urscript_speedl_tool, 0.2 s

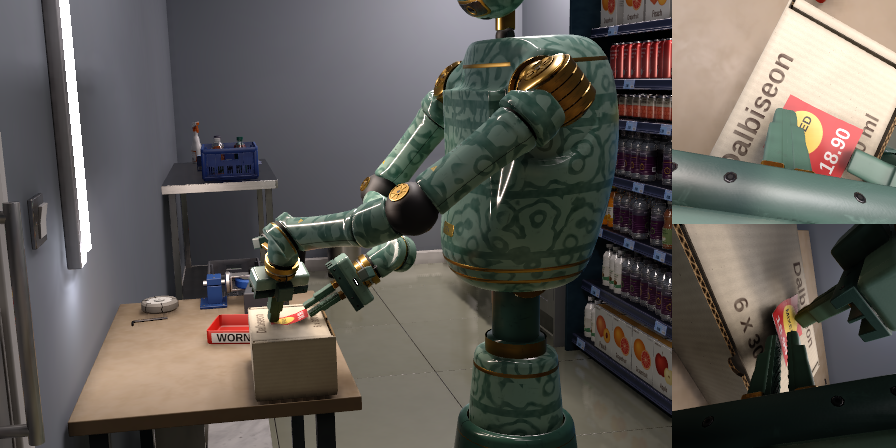R -69 470 1636, -85 50 -14, -50 -86 -7, 9. L -147 481 1626, -19 88 43, 92 1 39, 0. Base. Camera 1417, -1 18 98, 100 4 0

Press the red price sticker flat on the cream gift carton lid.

speedl(in_tool([0.001, -0.009, -0.023, 0.00, 0.00, 0.00]), a=5) # right
rq_move(233) # right
speedl(in_tool([0.000, 0.000, 0.000, 0.00, 0.00, 0.00]), a=5) # left
rq_move(255) # left
set_base([0.000, 0.000, 0.00])
